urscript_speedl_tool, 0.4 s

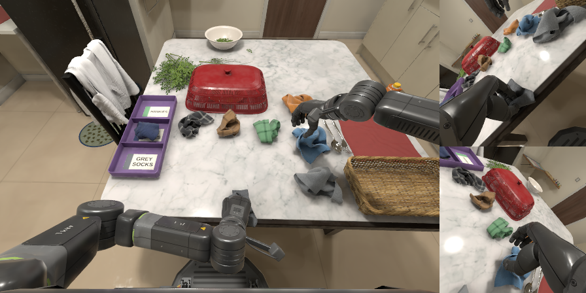R 271 483 436, 0 100 0, -34 0 94, 40, tips 15 20 124, 21 74 125, 4 74 125, -12 75 122, -28 77 109. L 64 618 187, 3 99 10, -26 11 -96, 4, tips 15 -39 124, 21 -58 125, 4 -58 125, -13 -53 121, -28 -55 109. Base. Head 0 52. Camera 644, 0 80 60, 100 0 0

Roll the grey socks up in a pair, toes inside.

speedl(in_tool([0.000, 0.000, 0.000, 0.00, 0.00, 0.00]), a=5) # right
rq_move(150) # right
set_thumb([0.000, 0.000, 0.000]) # right
set_index([0.000, 0.000, 0.000]) # right
set_middle([0.000, 0.000, 0.000]) # right
set_ring([0.000, 0.000, 0.000]) # right
set_little([0.000, 0.000, 0.000]) # right
speedl(in_tool([-0.005, -0.024, -0.024, -0.36, 0.00, -0.08]), a=5) # left
rq_move(255) # left
set_thumb([0.003, -0.012, -0.011]) # left
set_index([0.000, 0.008, -0.006]) # left
set_middle([0.002, 0.003, -0.003]) # left
set_ring([0.000, 0.000, 0.000]) # left
set_little([0.000, 0.004, 0.000]) # left
set_base([0.000, 0.000, 0.000])
set_head([0.00, 0.00])
